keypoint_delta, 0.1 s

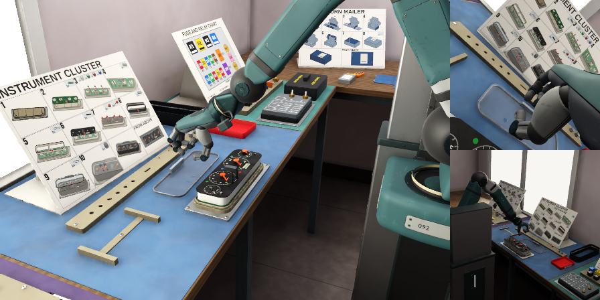R -88 434 864, -12 99 6, -91 -13 39, 11, tips 19 29 107, 17 65 108, 6 43 74. Base. Camera 514, 0 43 90, 100 1 0

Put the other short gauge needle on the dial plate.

R449498519504501498496499502t499500500i500501500m500500500 B500500500
